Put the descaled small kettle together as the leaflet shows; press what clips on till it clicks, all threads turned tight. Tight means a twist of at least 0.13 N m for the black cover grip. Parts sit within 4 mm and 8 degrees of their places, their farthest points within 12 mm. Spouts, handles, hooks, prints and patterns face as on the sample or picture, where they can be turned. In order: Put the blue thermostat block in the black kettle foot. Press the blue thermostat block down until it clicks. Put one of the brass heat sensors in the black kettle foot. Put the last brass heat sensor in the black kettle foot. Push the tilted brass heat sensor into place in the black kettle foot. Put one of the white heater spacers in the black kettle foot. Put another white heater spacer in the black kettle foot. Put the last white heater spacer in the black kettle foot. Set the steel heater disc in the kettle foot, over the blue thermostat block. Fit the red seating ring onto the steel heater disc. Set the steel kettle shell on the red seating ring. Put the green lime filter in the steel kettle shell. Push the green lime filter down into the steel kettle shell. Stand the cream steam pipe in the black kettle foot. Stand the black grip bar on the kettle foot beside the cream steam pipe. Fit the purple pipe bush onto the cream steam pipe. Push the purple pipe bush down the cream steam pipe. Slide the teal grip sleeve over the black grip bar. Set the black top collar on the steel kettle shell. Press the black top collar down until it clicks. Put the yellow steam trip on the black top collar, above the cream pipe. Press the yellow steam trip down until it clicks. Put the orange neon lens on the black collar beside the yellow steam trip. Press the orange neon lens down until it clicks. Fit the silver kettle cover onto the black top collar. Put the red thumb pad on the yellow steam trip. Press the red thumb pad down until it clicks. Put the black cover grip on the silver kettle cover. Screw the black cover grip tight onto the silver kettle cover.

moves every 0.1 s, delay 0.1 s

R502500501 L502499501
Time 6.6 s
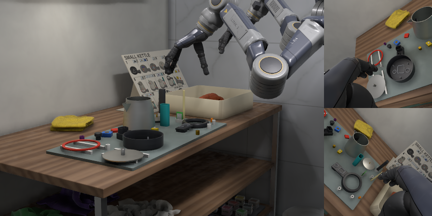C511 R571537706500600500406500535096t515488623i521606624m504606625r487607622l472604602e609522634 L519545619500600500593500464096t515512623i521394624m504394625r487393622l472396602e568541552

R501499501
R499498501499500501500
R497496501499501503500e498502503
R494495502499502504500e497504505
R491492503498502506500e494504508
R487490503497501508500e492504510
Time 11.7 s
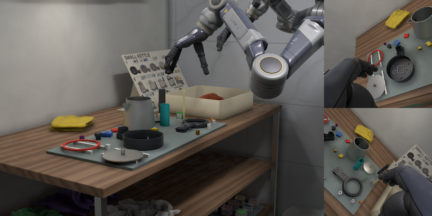C511 R570535705499600499406499535096t515488623i521606624m504606625r487607622l472604602e637508759 L519545620500600500593500464096t515512623i521394624m504394625r487393622l472396602e568541552

R503503502
hold
hold
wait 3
R502499499
R503499499
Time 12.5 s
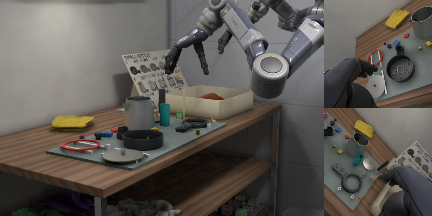C511 R571537706500600500406500535096t515488623i521606624m504606625r487607622l472604602e638508760 L519545620500600500593500464096t515512623i521394624m504394625r487393622l472396602e568541552

hold
hold
hold
B501503499
B505509496
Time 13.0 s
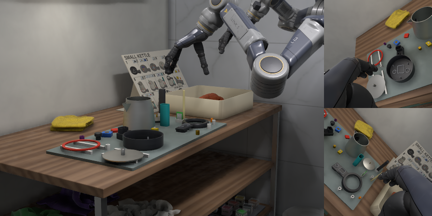C511 R571537706500600500406500535096t515488623i521606624m504606625r487607622l472604602e638508759 L519545620500600500593500464096t515512623i521394624m504394625r487393622l472396602e568541552

B510519492
B516528488
B520537484
B524544482
B527549479
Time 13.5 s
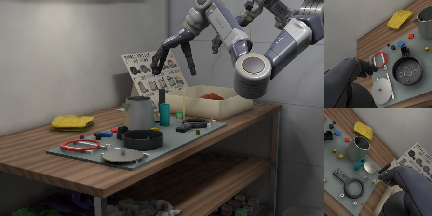C511 R560537698500600500408500540096t515488623i521606624m504606625r487607622l472604602e630508748 L504545614500600500592500460096t515512623i521394624m504394625r487393622l472396602e550541544

B530553477
B532556476
B533558475
B532557475
B531556476
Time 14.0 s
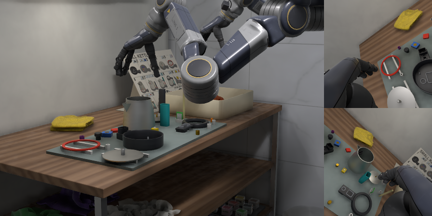C511 R539537685500600500412500548096t515488623i521606624m504606625r487607622l472604602e613508728 L475545607500600500587500451096t515512623i521394624m504394625r487393622l472396602e514541533

B529553478
B527548479
R503499501500501500500 B523541482
B519535485
R503500502500500500500 B515527488
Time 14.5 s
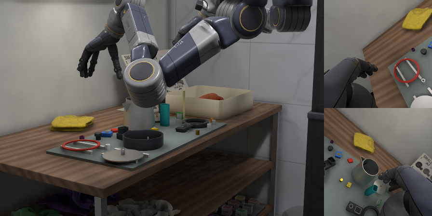C511 R521537675500600500417500555096t515488623i521606624m504606625r487607622l472604602e598508713 L451546602501600500584499445096t515512623i521394624m504394625r487393622l472396602e485541526

B510518492
B504508497
R504499501
hold
hold
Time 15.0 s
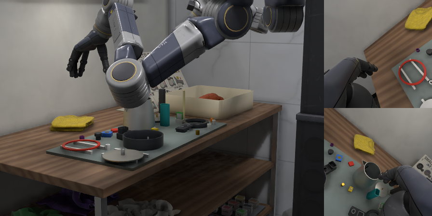C511 R518537674500600500417500556096t515488623i521606624m504606625r487607622l472604602e595508711 L448545602500600500583500444096t515512623i521394624m504394625r487393622l472396602e479541525

hold
hold
hold
hold
hold
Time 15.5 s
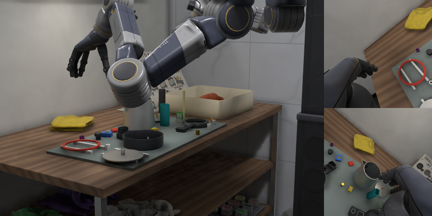C511 R518537674501600500417500556096t515488623i521606624m504606625r487607622l472604602e595508711 L447545602500600500583500444096t515512623i521394624m504394625r487393622l472396602e479541525

hold
hold
Lm500503500
Li498500500m500520498r500513502l500503502
Li496500500m500547483r500546492l502524507
Li495500500m502555459r502561468l506556494
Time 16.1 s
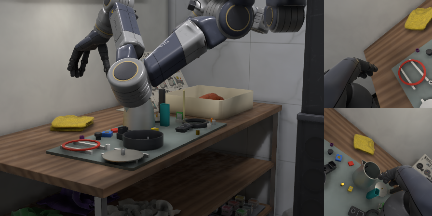C511 R518537674500600500417500556096t515488623i521606624m504606625r487607622l472604602e595508711 L447545602500600500583500444096t515512623i520394624m504408624r487402623l472398604e479541525

Lm502538455r503548450l507560465
Li498500500m502514468r502520455l504536454
Ll501508468
Lr500500492l500499486
Lt500499500i500502500r500499498l501499494
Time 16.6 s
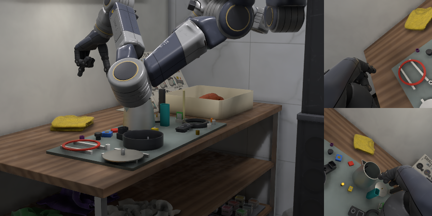C511 R518537674500600500417500556096t515488623i521606624m504606625r487607622l472604602e595508711 L448545602500600500583500444072t515512623i515395624m506456575r490460568l478461564e479541525

L501503504500499500500t500490501i500510501l501500497
L502508512500498500500t500486501i500513501
L502516524500496500500t500485501i500515501
L502525535500494501500t500487500i500514500
L502531542500493501500t500496500i500504500
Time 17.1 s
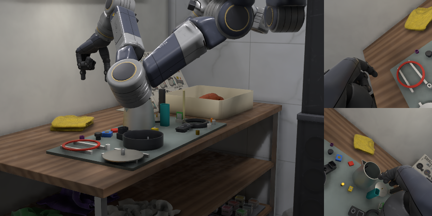C511 R518537673500600500417500556096t515488623i521606624m504606625r487607622l472604602e595508711 L448551609501600500585499448048t515497624i515411625m506456574r490460566l479461560e478543532

L502532544500492500500t500484499i500515499m500500498r500500498l500500498
L502532544500492500500t500496500i500502500m500501500r500500499l500500499e497503534
L501532544501492501500t501486499i501514499m500500499r500500499l500500499
L501532544501492501500t500503500i500495500m500500501r500500501l500500501
L502532544500492500500
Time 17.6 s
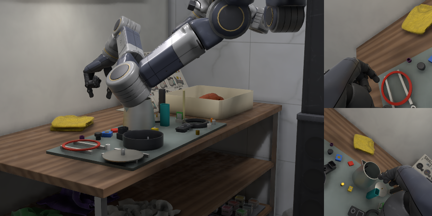C511 R518537674500600500417500556096t515488623i521606624m504606625r487607622l472604602e595507711 L448569634500600500592500461026t516482624i516426625m506457574r490460565l478461559e478545552

L502532544500492500500
L501532544501493501500e506497541
L501532543501493501500e508494543
L501532543501492500500e513492546
L501531541501492500500e517491547
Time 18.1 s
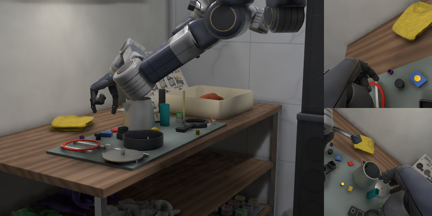C511 R518537674500600500417500556096t515488623i521606624m504606625r487607622l472604602e595507711 L449587658500600499597499474036t515488624i515418625m506456574r490460566l478461560e483543576

L501531537501493501500
L500527526501495501500
L500521512
L500512502
L500504498
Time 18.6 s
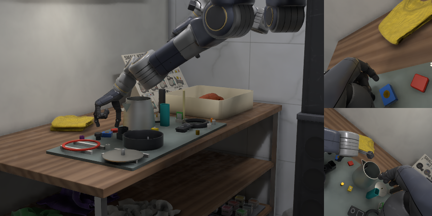C511 R518537674500600500417500556096t515488623i521606624m504606625r487607622l472604602e595507711 L449602673500600499599500483036t515488624i515418625m506456574r490460566l478461560e491541591

hold
hold
hold
hold
hold
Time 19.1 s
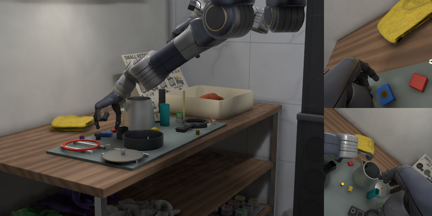C511 R518537674500600500417500556096t515488623i521606624m504606625r487607622l472604602e595507711 L449602673500600500599500483036t515488624i515418625m506456574r490460566l478461560e491541591

L501499497
hold
hold
hold
L499503498t500496500i500505500
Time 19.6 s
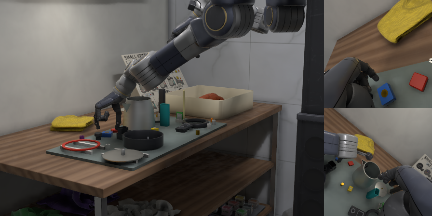C511 R518537674500600500417500556096t515488623i521606624m504606625r487607622l472604602e595507711 L449602673500600500599500483036t515488624i515418625m506456574r490460566l478461560e490541590

L498508498500499499500t500489500i500510500m500500499r500500499l501500499
L499510498t500497500i500503500m499500500r501500500l501500500
L500509498t501489499i501510499m500500499r500500499l501500499
L500506498t500503500i500498500m500500501r500500501l500500501
hold
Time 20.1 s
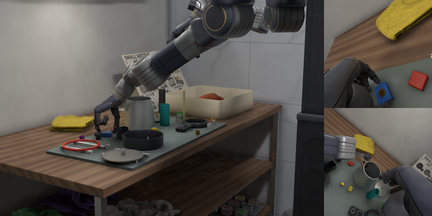C511 R518537674500600500417500556096t515488623i521606624m504606625r487607622l472604602e595507711 L448607672501600500599499484021t516479624i516428625m506456574r490460566l479461559e492542591

Li499495501
hold
Lt500495500i500504500
Li500506500r500500499
Lt500495500i500506500
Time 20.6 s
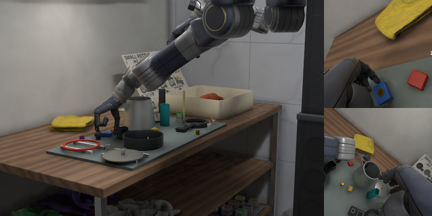C511 R518537674500600500417500556096t515488623i521606624m504606625r487607622l472604602e595507711 L448607672501600500599499484024t515480624i515426626m506456575r490460567l479461560e492542591

L501499499t500496500i500505500
Lt500496500i500506500
Lt500498500i500504499m500500499l500500499
Lt500492499i501509498m500500497r500500498l500500498
Lt501486497i502515496r500500497l501500497
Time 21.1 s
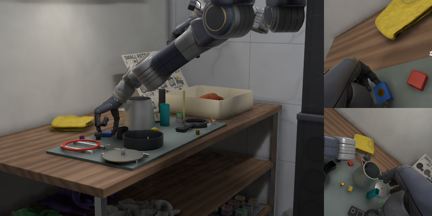C511 R518537674500600500417500556096t515488623i521606624m504606625r487607622l472604602e595507711 L448607672501600500599499484020t515478625i515430625m506456573r490460565l478461559e492542591

L500498498t501484496i502515496m500500497r500500497
L500491498500501500500t501483496i501516496m500500497r500500497l501499497
L501481498500503500500m500500497r500500497
L504468496501509500500i502516496m500500497r500500497l500500498
L509461490500515500500m500500497r500500497l500500498e481500473
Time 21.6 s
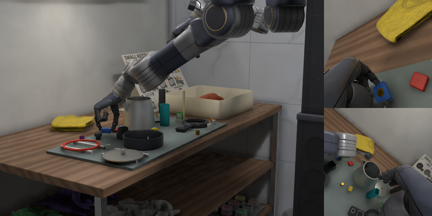C511 R518537674500600500417500556096t515488623i521606624m504606625r487607622l472604602e595507711 L449599672500600500597500478019t515477624i514430625m506456569r490460561l479460555e489542587

L521473478500517500500e483509463
L533490468500518500500m500500497r500499497l500499498e491520455
L540500463500518500500e498525452
L541502462500518500500m500500497l500499498e504524453
L542503461499518499500e508522455
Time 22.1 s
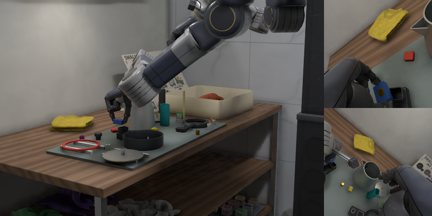C511 R518537674500600500417500556096t515488623i521606624m504606625r487607622l472604602e595508711 L465593656499600500585501447019t515477624i515430625m506456564r490459557l478459552e485552563

L541505462499517499500m500499498r499499499l500499499e511519457
L535512468500516500500e514517461
L528518475500515500500
L517520485499512499500r500498499
L507518494499507499500
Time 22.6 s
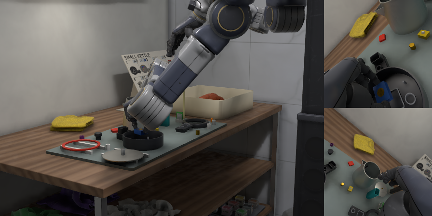C511 R518537674500600500417500556096t515488623i521606624m504606625r487607622l472604602e595508711 L482599641500600500566500425019t515477624i515430625m506455562r490458556l478458551e492561543

L502511498
L501504499500501500500
hold
hold
L501502499500500499500
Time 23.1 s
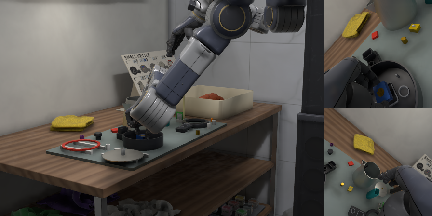C511 R518537674500600500417500556096t515488623i521606624m504606625r487607622l472604602e595508711 L482602641500600500564500423019t515477624i515430625m506455562r490457556l478458551e493561542

L501505500499500498500
L501507500
L500507499
hold
hold
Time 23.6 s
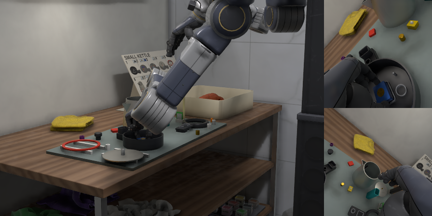C511 R518537674500600500417500556096t515488623i521606624m504606625r487607622l472604602e595508711 L482606641502600499564498423019t515477624i515430625m506455562r490457556l478458551e493562542

L501499499
hold
Lt501488497i501512497
Lt500496499i500504499
Lt500501500i500499500
Lt500502500i501498500
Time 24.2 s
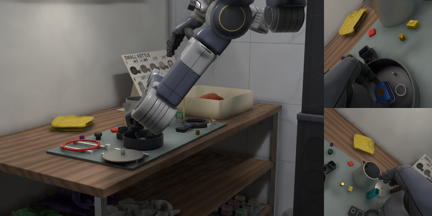C511 R518537674500600500417500556096t515488623i521606624m504606625r487607622l472604602e595508711 L482606641502600499564498423020t515478624i514429625m506455562r490457556l478458551e493562543

Lt500503500i500497500
Lt500504500i500497500
Li500497500m500500501
Lm500501505r500501502l500500503
L500499499m500502507r500502506l501502505
